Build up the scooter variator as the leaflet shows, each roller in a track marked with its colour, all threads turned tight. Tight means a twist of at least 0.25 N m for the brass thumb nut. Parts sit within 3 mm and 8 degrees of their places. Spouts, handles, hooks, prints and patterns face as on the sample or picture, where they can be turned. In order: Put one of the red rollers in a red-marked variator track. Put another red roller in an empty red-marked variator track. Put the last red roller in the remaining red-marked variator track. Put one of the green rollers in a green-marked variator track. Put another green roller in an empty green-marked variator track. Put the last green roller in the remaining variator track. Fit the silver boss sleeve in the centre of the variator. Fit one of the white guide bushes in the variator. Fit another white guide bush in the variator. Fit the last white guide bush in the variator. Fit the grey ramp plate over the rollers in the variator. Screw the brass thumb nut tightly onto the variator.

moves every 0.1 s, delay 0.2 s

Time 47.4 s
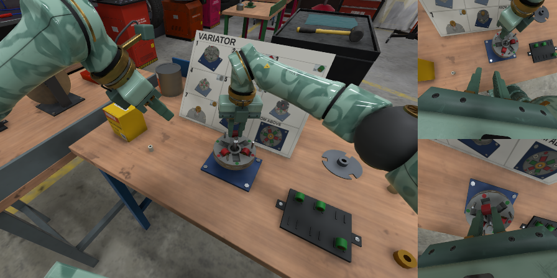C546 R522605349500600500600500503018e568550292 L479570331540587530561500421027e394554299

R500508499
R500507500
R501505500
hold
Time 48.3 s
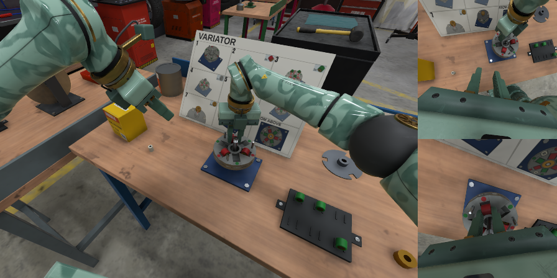C546 R522610349500600500600500503020e568553292 L479569331540587530561500421027e394554299

R500499500
R500494499
R500485499
R509479500501498501500
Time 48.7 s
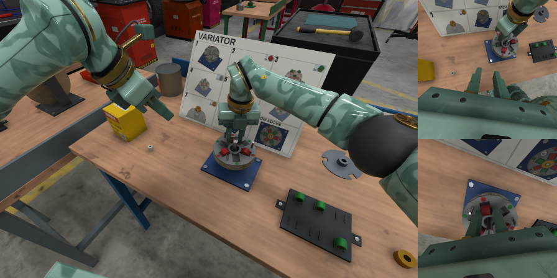C546 R522609349500600500600500503024e568553292 L479570331540587530561500421027e394554299

R525478500501495502500
R540484493503489505500e550499491
R547492482506481508500e570509480
R548502471509475510500e578518469
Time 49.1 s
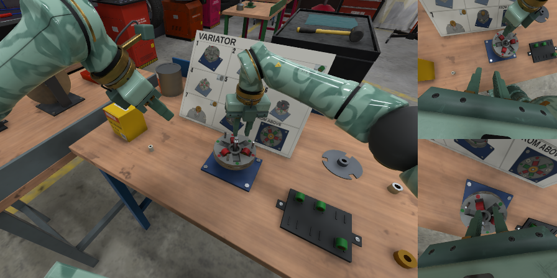C546 R531601348496600502599503511024e580549291 L479570331540587530561500421027e394555299

R545510463510472510500e574524459
R540516458512471510500e568526450
R537519456514470510500
R534521456515471509500
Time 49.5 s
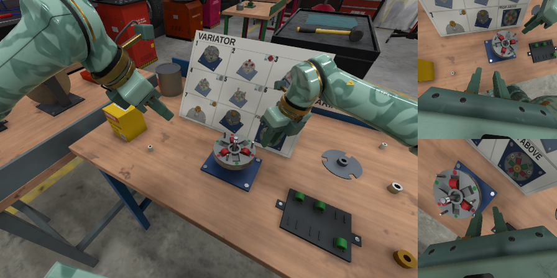C546 R550604335480597512587512549024e611558275 L478569331540587530561500421027e394555299

R533523455516472508500
R532524456516475507500
R531523457514479505500
R528519464510486503500
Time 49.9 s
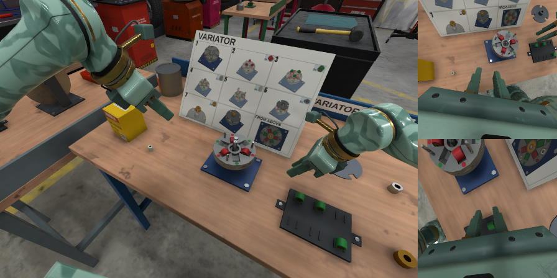C546 R564614317462590521559506581024e630565248 L478569331540587530561500421027e394555299

R524515474505493502500
R516509485
R507503494
hold
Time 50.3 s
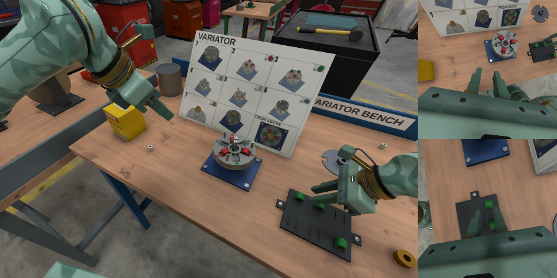C546 R574620306456586524547500588024e637564231 L478569331540587530561500421027e394555299

R500500500
hold
hold
R500499500
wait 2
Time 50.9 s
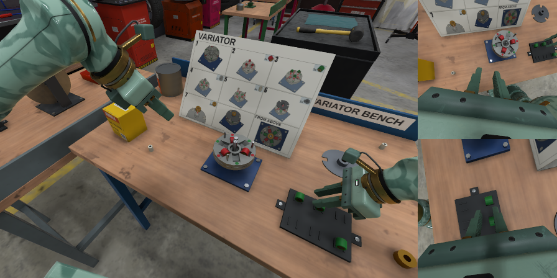C546 R575620306456586524548500588024e637564230 L478569331540587531561500421027e394554299

R495508506
R490516512500499500500
R489519511
R492515507
R496509502
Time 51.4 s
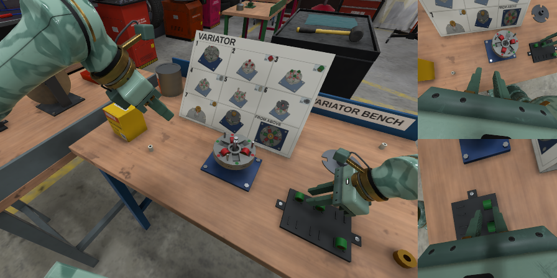C546 R571626309455586523547500588024e635567235 L478569331540587530561500421027e394554299

hold
hold
hold
R500500500500500500491
hold
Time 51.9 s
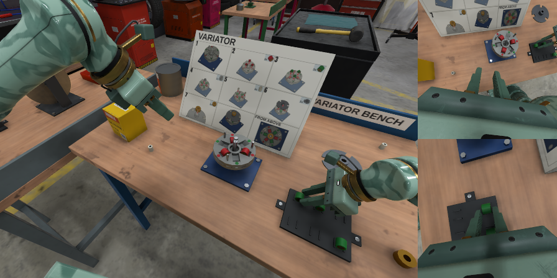C546 R570628310456586523547500588024e634569236 L479569331540587531561500421027e394554299

hold
hold
R500493500499500499496
R500482500
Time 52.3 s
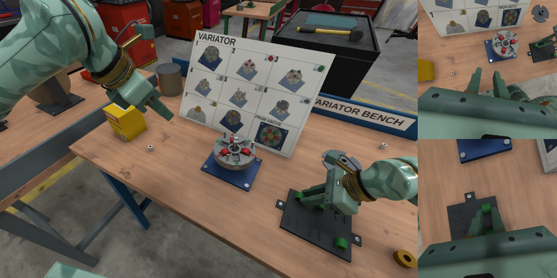C546 R570628310456586523547500588019e634569236 L478569331540587530561500421027e394554299

R497468501498500497500
R493455503497500495500
R486448508496500493500
R478448513495499491500
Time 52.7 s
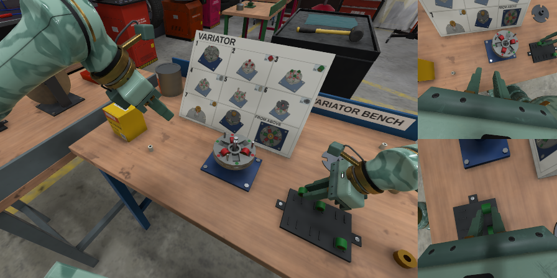C546 R569616311459589522547500588018e634564239 L478569331539587531561500421027e394554299

R471451519495499490500
R465457524494500490500
R459465527494500491500
R455472529495500490500
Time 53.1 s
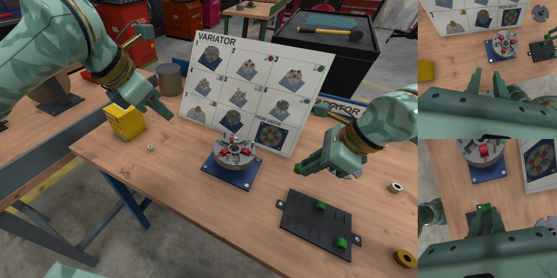C546 R558596318472595515547500588018e626555260 L478569331539587531561500421027e394554299

R453479531495500490500
R451486532495500490500
R450495533496500491500
R450504534496500492500
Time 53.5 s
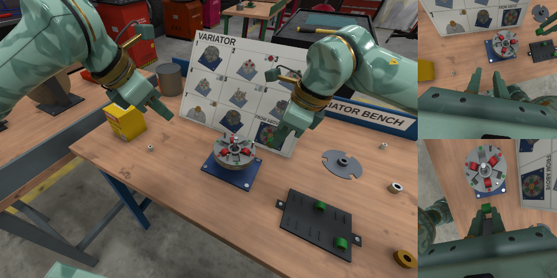C546 R539586330486599506547501588018e603543282 L479569331539587531561500421027e394554299

R454515531497500493500
R461527526498500493500
R473533518499500495500
R486534510
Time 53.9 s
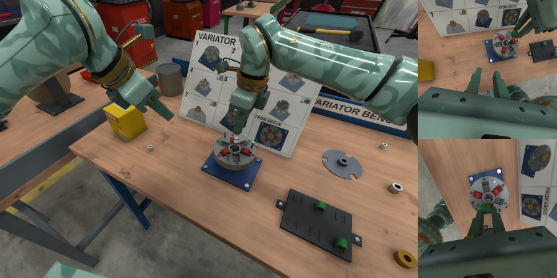C546 R520592342498600500548501588018e574540292 L479570331539587531561500421027e394554299

R496525503
R501513500
hold
hold
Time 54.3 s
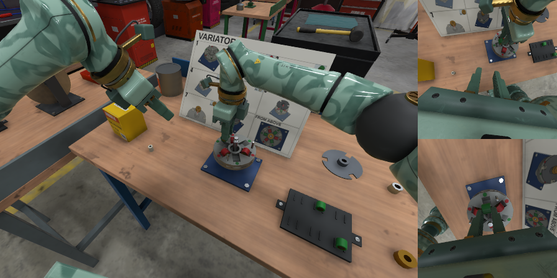C546 R515602345500600500548500588018e567545293 L478569331539587530561500421027e394554299

hold
hold
hold
hold
R500506500
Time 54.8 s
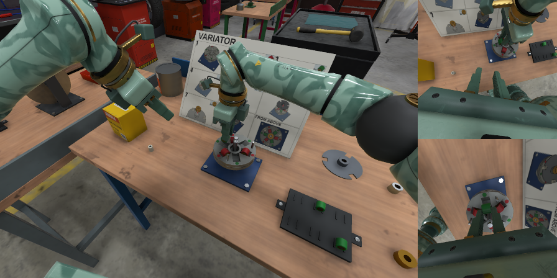C546 R516602345500600500548500588018e567545293 L478569331540587530561500421027e394554299

R500513500
R500514500
R500510500
hold
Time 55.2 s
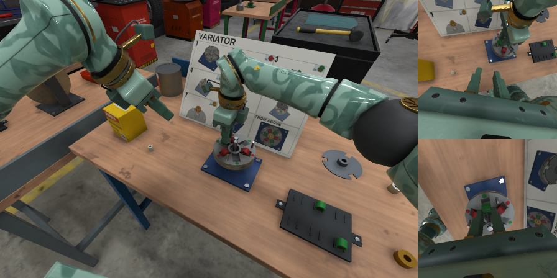C546 R516606345500600500548500588018e567548292 L478569331540587530561500421027e394554299

hold
R500500500
hold
R500500500500500500510
R500499500500500500506
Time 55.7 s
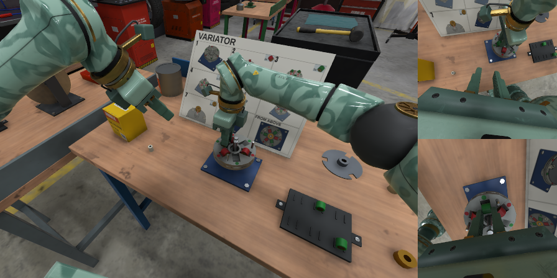C546 R516607345500600500548500588018e566548292 L479569331540587530561500421027e394554299

hold
R500499499
R500498499
R501488499
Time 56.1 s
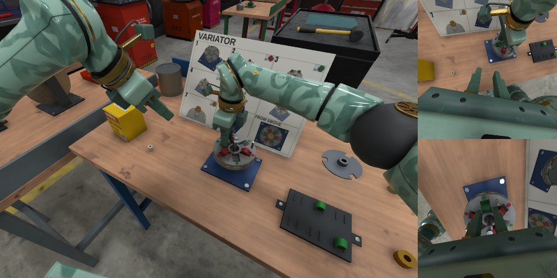C546 R516607345500600500548500588024e566548292 L479569331540587530561500421027e394554299

R503476498500500501500
R512466492501500503500
R524463483503499505500e547488493
R540469474504500507500
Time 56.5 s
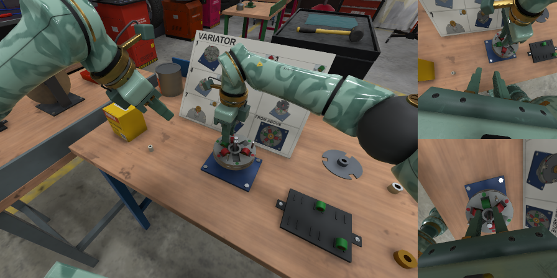C546 R518599344498600501547500588024e571544292 L479570331540587530561500421027e394554299

R550480467504500508500
R555491464504500509500
R556497463505500510500
R555503463505500510500
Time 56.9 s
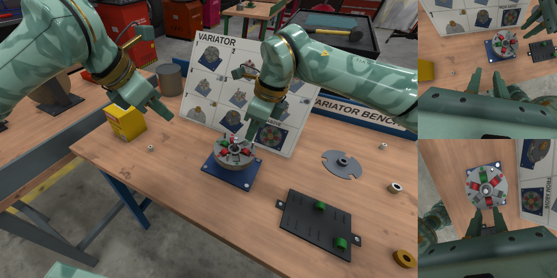C546 R536590333487599508547499588024e601544283 L479570331540587530561500421027e394555299

R555508463505500510500
R554513464504500510500
R553517464504500510500
R551523466505501509500
